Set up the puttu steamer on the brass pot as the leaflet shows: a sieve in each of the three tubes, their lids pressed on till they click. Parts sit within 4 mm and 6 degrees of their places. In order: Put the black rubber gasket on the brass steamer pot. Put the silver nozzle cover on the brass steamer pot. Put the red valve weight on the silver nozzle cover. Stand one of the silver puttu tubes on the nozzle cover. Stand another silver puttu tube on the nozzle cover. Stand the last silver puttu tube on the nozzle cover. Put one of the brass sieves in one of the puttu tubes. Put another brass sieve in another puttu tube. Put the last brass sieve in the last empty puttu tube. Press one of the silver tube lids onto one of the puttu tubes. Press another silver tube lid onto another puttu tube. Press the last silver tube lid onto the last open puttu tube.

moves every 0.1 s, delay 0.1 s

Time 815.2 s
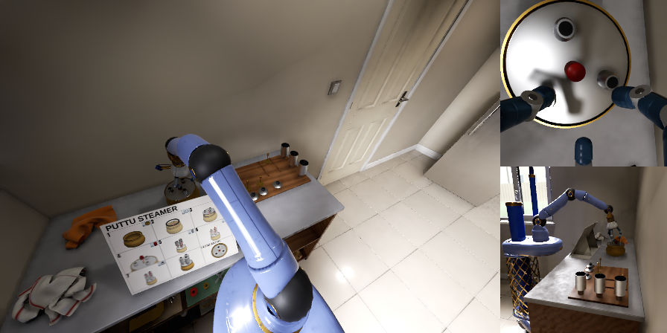C543 R422657395482596519530487594060t500462647i532519647m468519647e481566324

R553492511510508505500
R553494511510509505500
R553495512510510505500
R553496512510510505500
R553496512509510504500
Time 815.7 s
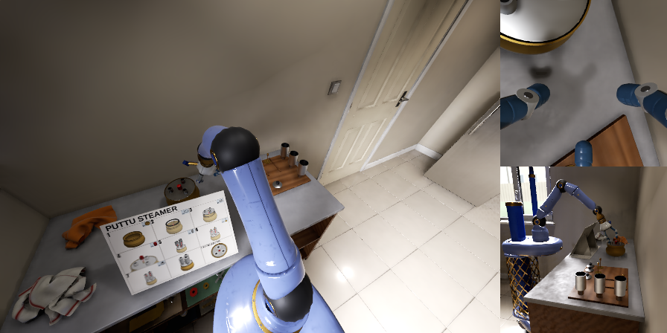C543 R453652403476588541548474583069t500457647i536521647m464521647e497551317

R553497513506511502500
R552498513504511501500
R552498513503511501500
R553498513501512501500
R553498513500512500500
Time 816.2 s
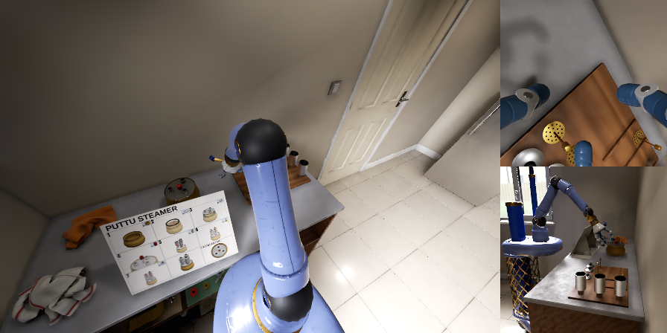C543 R482651410482582554565469569069t500457647i536521647m464521647e509546316

R552498513500512500500
R552499513500512500500
R553499513500512500500
R552500513500512500500
R552500513500512500500
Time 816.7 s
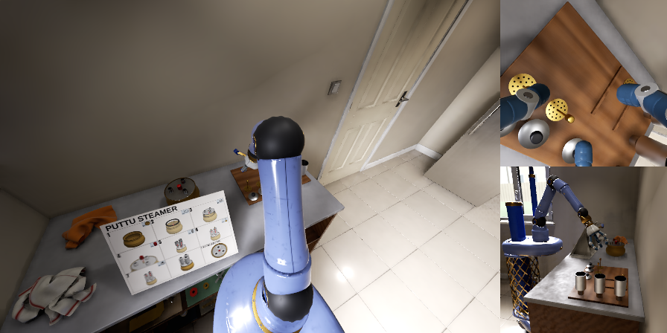C543 R511650417494583556579470553069t500457647i536521647m464521647e517546318

R553500514499512500500
R553500514497511500500
R552500514496511500500
R552501514495511500500
R552502513495511500500
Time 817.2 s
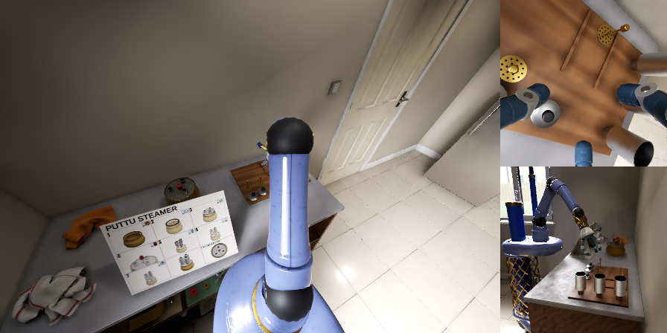C543 R540650424505585552589473536069t500457647i536521647m464521647e524550324

R552502514495510500500e517516519
R552502514495509501500
R553502514495509501500
R553503514496508501500
R550505513497507501500
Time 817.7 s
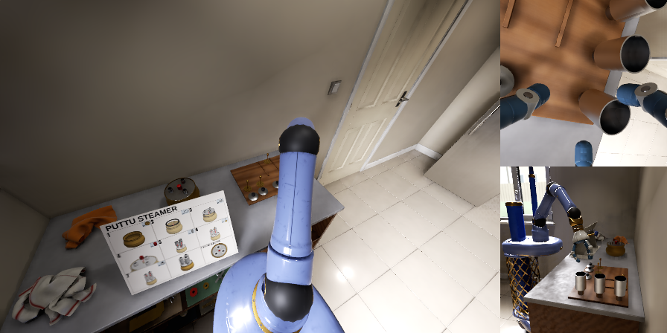C543 R569652431512590541595477522069t500457647i537521647m464521647e533560334

R541507510499505500500
R529507507500504500500
R515504504
hold
hold
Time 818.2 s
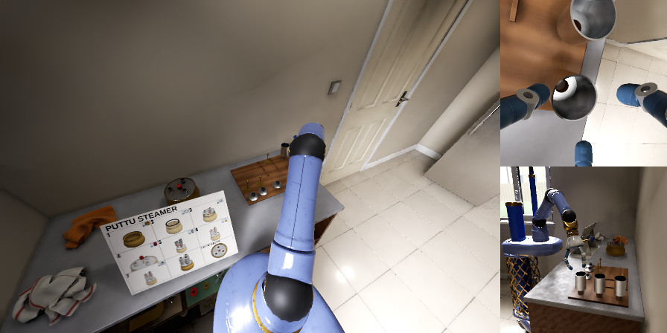C543 R585655435514592538596479516069t500457647i537521647m464521647e542570341

hold
R500505502496500501500
R501511504493500502500
R501514505492499503500
R501514504493499503500
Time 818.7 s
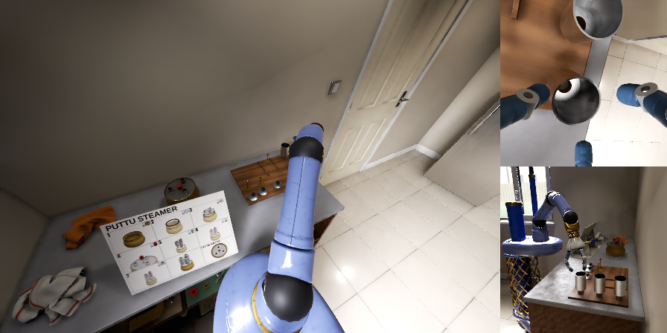C543 R585658436512594532597482517069t500457647i537521647m464521647e543574344

R501515503495500501500
R500516501
R499516500500500500500
R500516500
R500516500
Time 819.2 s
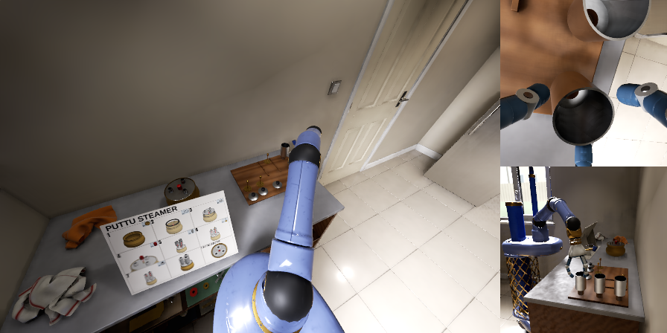C543 R585666437510596526597485519069t500457647i537521647m464521647e545584349

R500515500t500503500i497498500m503498500
R500508500t500505500i495497500m505497500
R500502500500499500500t500505500
R500500500500498500500t500505500i495497500m505497500
Rt500505500i495497500m505497500
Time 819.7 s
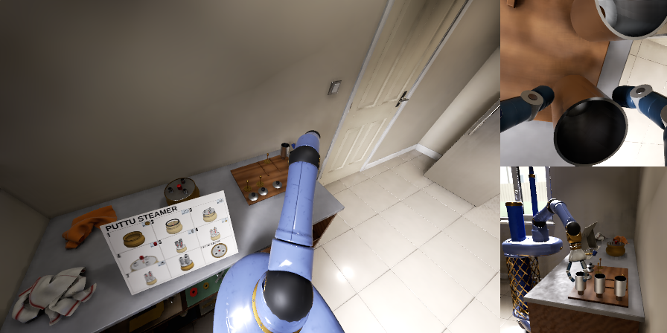C543 R585672437510596526597485520059t500462647i532519647m468519647e546586350

R500500499500499500500t500505500i495497500m505497500
R500500499500498500500t500505500i499500500m501500500
Rt500507498i490495497m510494497
R501500500500499500500t500514495i480489492m520489492
R500500500500499500500t500520492i473484487m527484487
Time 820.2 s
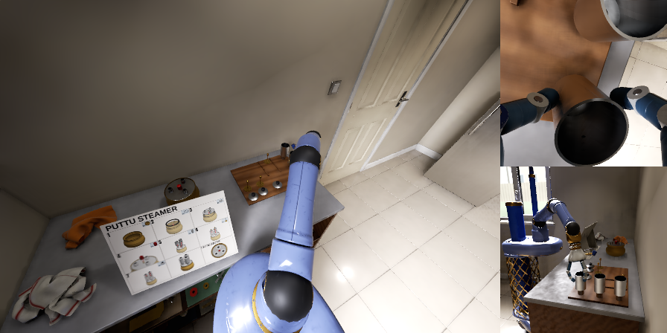C543 R585672437509596526596485522053t500467647i530518647m470517647e546586349

R500499500500498500500
Ri475485489
R500498501m526486488
R500491501501499500500
R500482500
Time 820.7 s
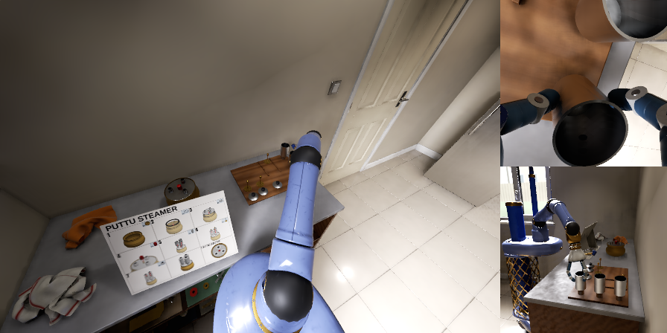C543 R585671437508596526596485525051t500467646i529517646m471516647e547586349

R500475500500500500500
R500475500
R500484500
hold
R500499500
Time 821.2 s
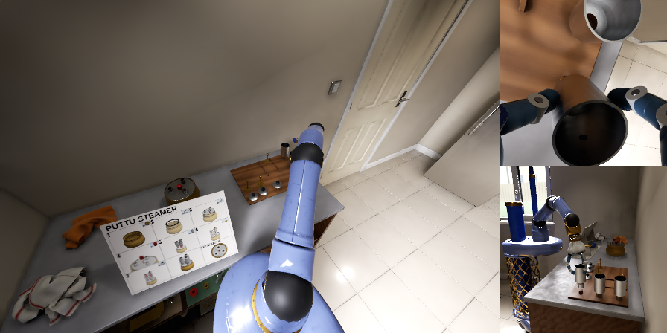C543 R585661437508596527596485525051t500467646i529516646m471517647e546582348

hold
R497499499
R487495497501499500500
R474490494502497499500
R460488491504495499500
R451489490506494498500i475487489m527486488
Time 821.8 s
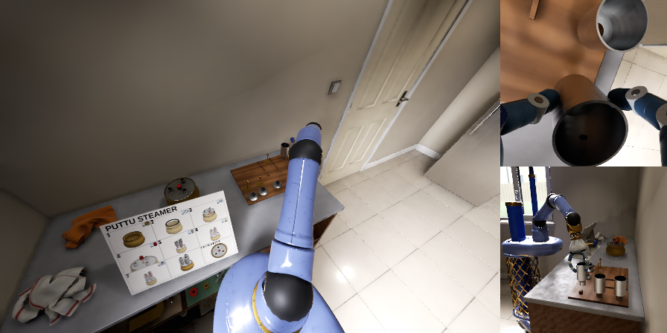C543 R579659435508596528595484527051t500467646i529516646m471517647e543576345

R448490489508493498500
R448490488509493498500
R449491488509492498500
R449491488509491499500
R449491489509491499500
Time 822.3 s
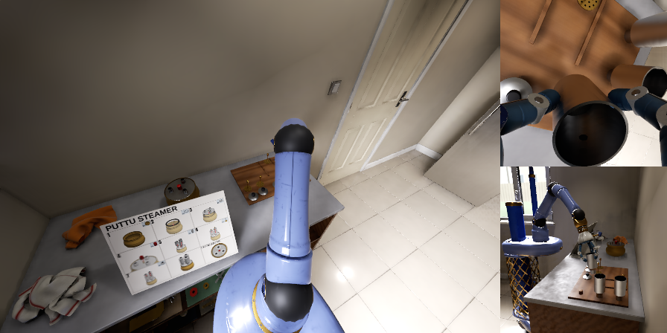C543 R552654431507590544590475535050t500468646i529517646m471517647e529558334

R449491489508491499500
R449492489506490500500
R449492489504489500500
R449491490502489500500
R448491490500489500500
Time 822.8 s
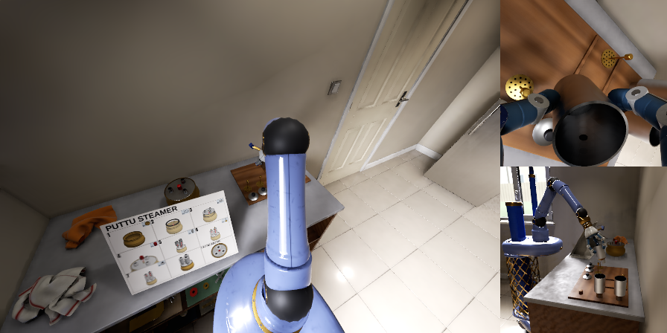C543 R524649425499582557582468547050t500468646i529517646m471517647e521549323

R449491490500489500500
R449492490500489500500
R449492490500489500500
R449492490500489500500
R450492490499489500500
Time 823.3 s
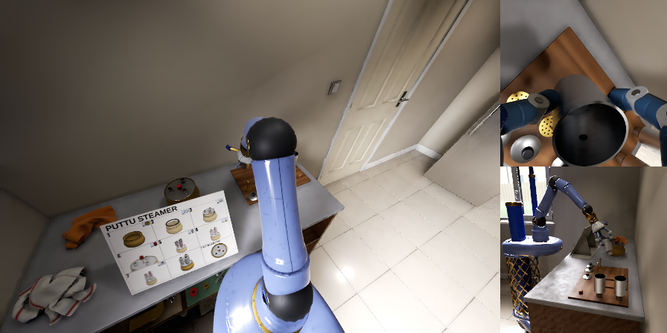C543 R495645420488582556571467563050t500468646i529517646m471517647e513547318

R450492490499490500500
R449493490498490499500
R448493490496489499500
R448493491494489498500t500518493m527487487
R449493491493490497500
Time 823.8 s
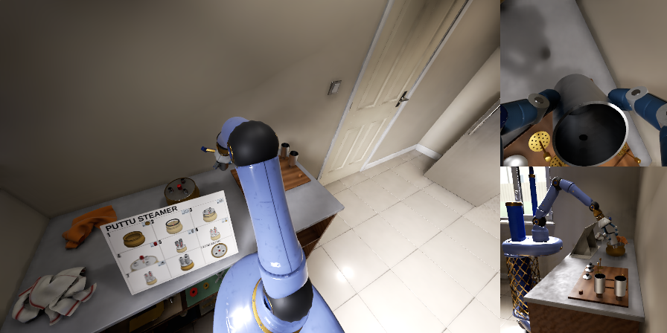C543 R470641415480584551558468575050t500468646i529517646m471517647e505548316

R448494491492491496500
R447495491491491496500
R448496492490491495500
R448496491491492495500
R448498491493493496500
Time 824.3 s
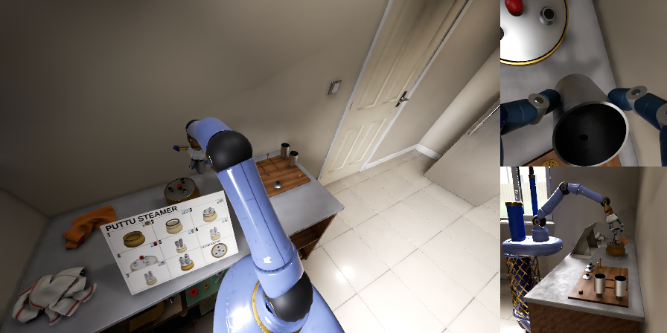C543 R439638409479593531539479589050t500468646i529517646m471517646e492557322

R450500492495494497500i474488489m527487488
R460503493497495498500
R472505495
R486503497500499501500
hold
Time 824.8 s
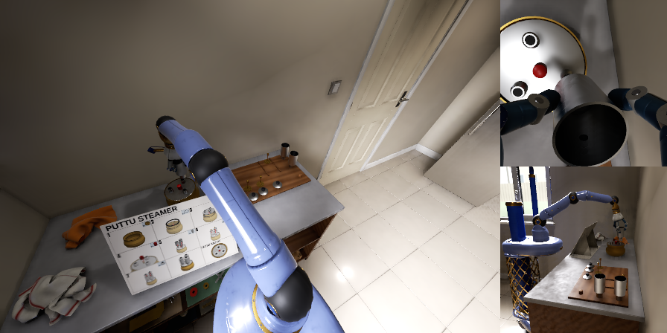C543 R416640404483596521529485594050t500468646i529517646m471517646e478574327

R500500500
hold
hold
R499501501499500498500
R499504502498500496500
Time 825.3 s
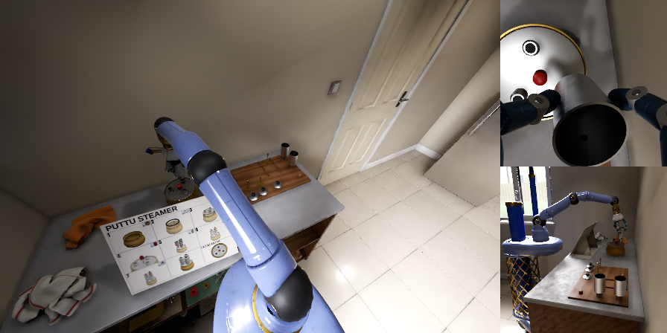C543 R414640404482596521529485595050t500468646i529517646m471517646e477574328

R499508502498500496500
R499510500498500498500
R500511499
R500512500
R500512500
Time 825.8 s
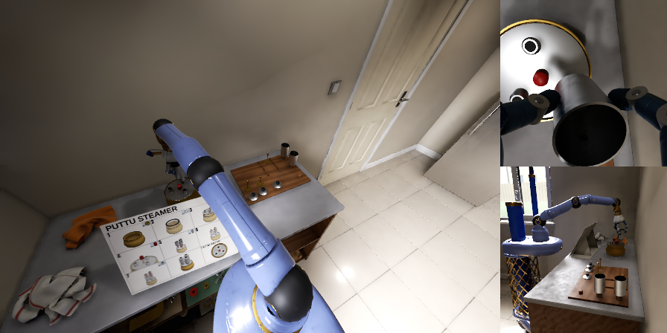C543 R414645404487598517528487595050t500468646i529517646m471517646e474582330

R500511500
R500507500
hold
hold
Ri473489489m527488488
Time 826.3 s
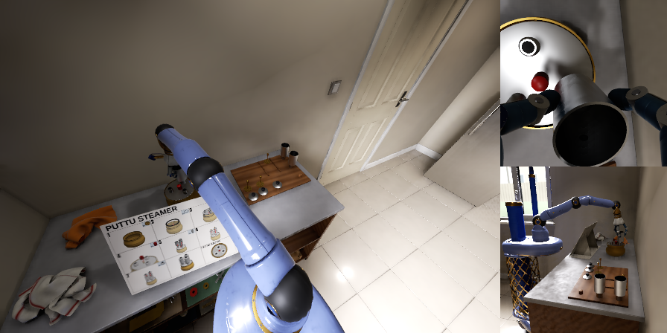C543 R414649404487598517528487595050t500468646i529517646m471517646e474582331

Rt500513495i479491492m521491492
Rt500504499i493497498m507497498
Rt500499500i501500500m500500501
Rt500499500i501500500m499500500
Rt500498500i501500500m499501500
Rt500498500i501501500m499501500
Rt500494500i504503500m496503500
Rt500493500i506503500m495503500
Ri505502500
hold
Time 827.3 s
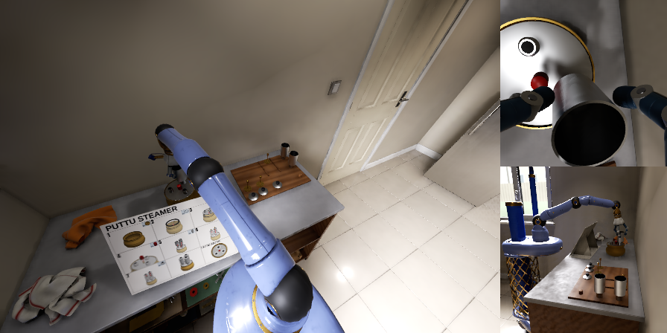C543 R414649404487598517528487595060t500462646i533519647m467519647e474582330

R500498500i501501500
R500488500t500500501
R500477500
R501473500
R502476500501500500500t500499500m499500500
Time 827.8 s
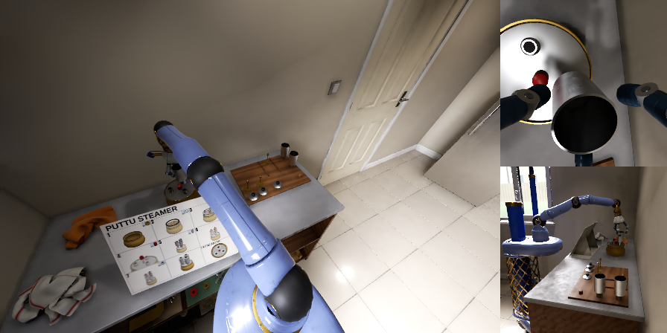C543 R414644404486598518528487595068t500458647i536521647m464521647e474582330

R508479500503501502500
R515482498506502505500
R523487498509503507500
R527492499510504508500
R525496501508504507500
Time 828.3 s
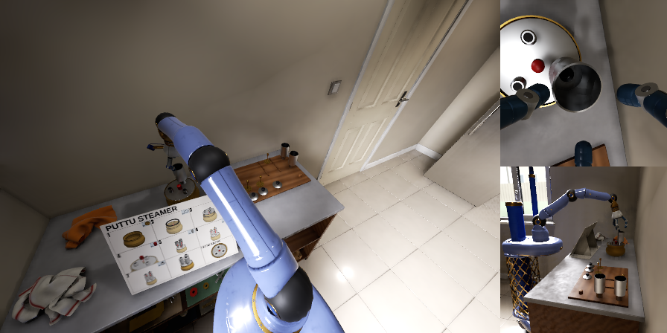C543 R420634405481595526532481593069t500457647i537521647m463521647e481566324

R524499503505504504500
R529502507505505503500
R537504511505507504500
R542506516505508504500
R539509519504507502500
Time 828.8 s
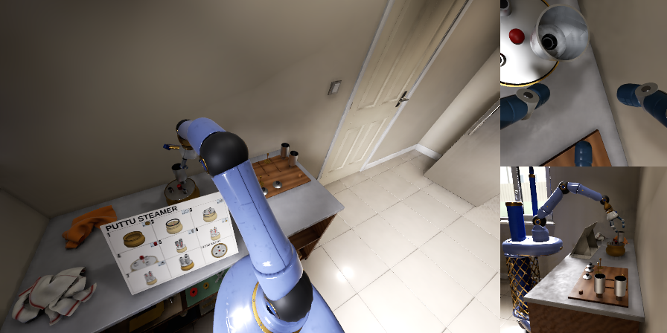C543 R436634408475588540543473586069t500457647i537521647m463521647e492553317

R528512517502505501500
R518511511502503501500
R508506506
R502501501
R500500500
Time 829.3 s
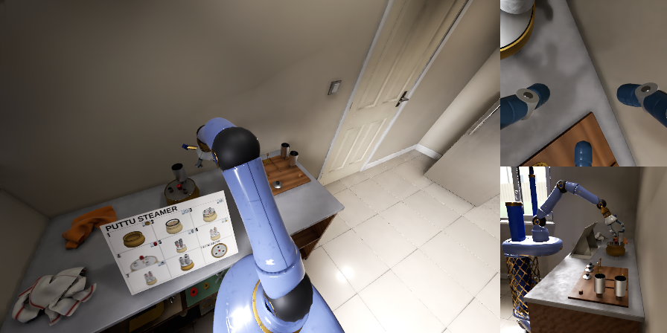C543 R449639415475585546551471581069t500457647i536521647m463521647e497552319

hold
B500499500
B500492500
B499479499
B499467498
B499461498
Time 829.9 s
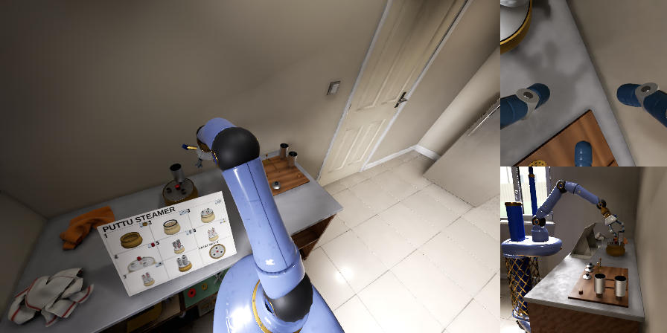C543 R449639416476585546550470581069t500457647i536521647m463521647e498552319

B499461498
B499466498
B499477499
hold
hold
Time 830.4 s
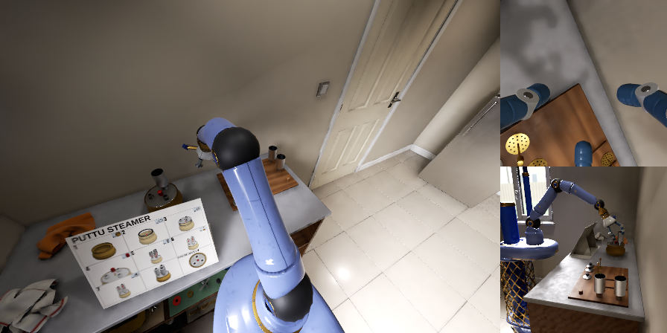C543 R449639415475585546551471581069t500457647i536521647m463521647e496552318

R498500499500501500500
hold
hold
hold
hold
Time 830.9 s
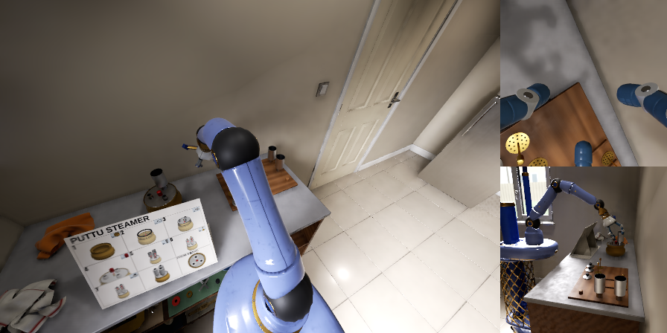C543 R449639415476585546551471581069t500457647i536521647m463521647e497552319

hold
R507496502500501500500
R516493505500502500500
R529494509500504500500
R540497513501506501500
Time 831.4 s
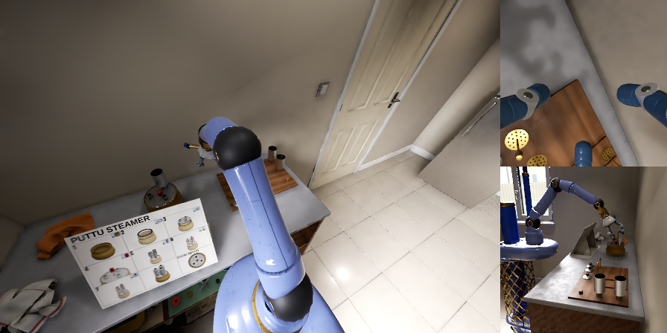C543 R452637416477585547552471580069t500457647i536521647m463521647e498552318

R547501515502507501500
R550503515503508501500
R550505515503510501500
R550506516503511500500
R551507516502511500500
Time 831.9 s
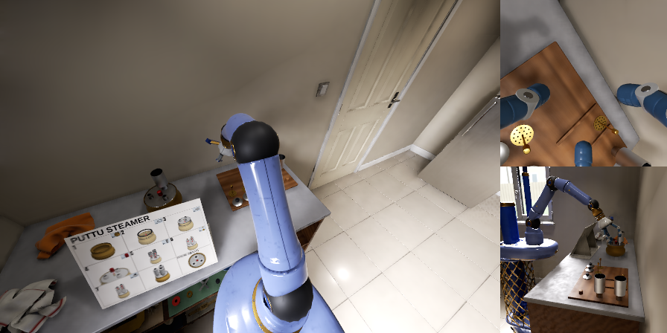C543 R477638424482583553564469571069t500457647i536521647m463521647e507550320

R551509516501511501500
R551509516501511501500
R550509517500512501500
R550510516500512501500
R550510516499511501500
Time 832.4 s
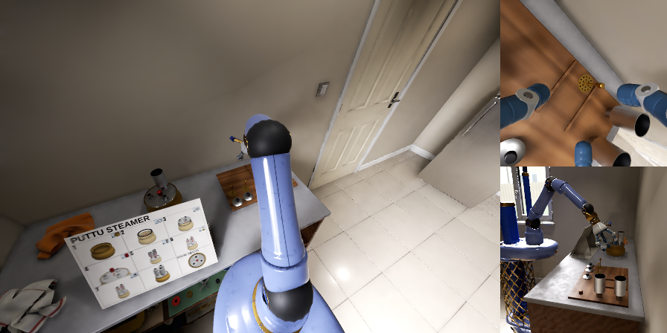C543 R505642433492582557577469555069t500457647i536521647m463521647e514552326

R550510516497510500500
R550509517495510500500
R550510517492510500500
R550511517491509500500
R546511516492507500500
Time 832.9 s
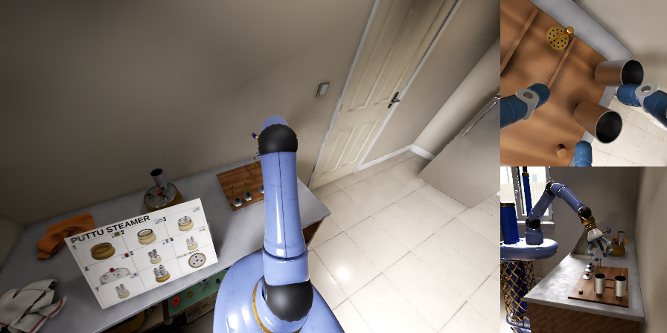C543 R533648442502586550587474541069t500457647i537521647m463521647e521561336

R541511514493506500500
R530510510496504500500
R519509507498503500500
R509505503
hold
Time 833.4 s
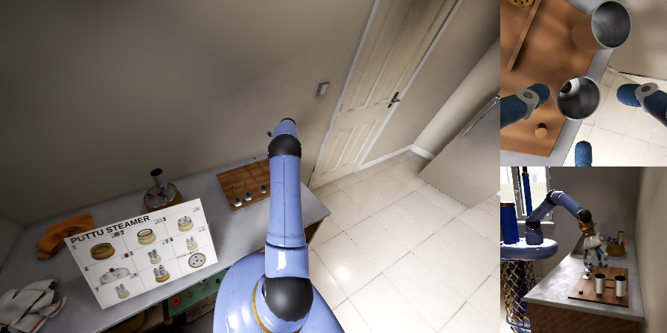C543 R552654448506592540591479535069t500457647i537521647m463521647e529574346

hold
hold
R500505503497500501500
R500511506493500501500
R501515507491500501500
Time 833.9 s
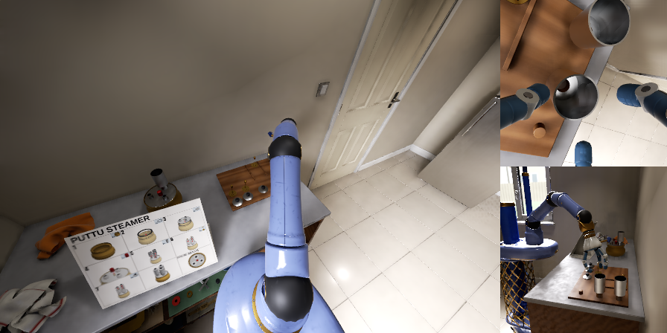C543 R552655449506592538591480535069t500457647i537521647m463521647e529577348

R501515505492500501500
R500515503496499501500
R500516501
R500516500500500500500
R500516500
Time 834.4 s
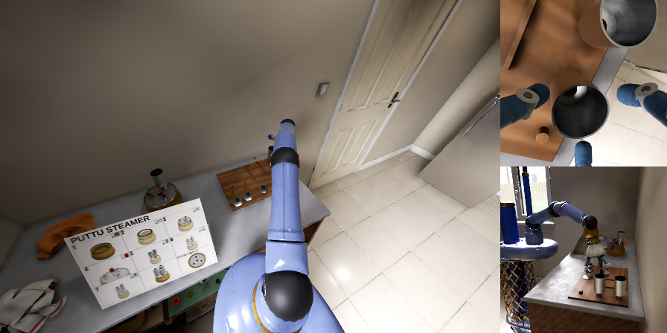C543 R552664450504596528591485538069t500457647i537521647m463521647e532591354

R500516500
R500514500t500503500i498499500m503499500
R500508500t500505500i496497500m505498500
R500503500500499500500t500505500m505497500
R500500500500498500500t500505500i496497500m505497500
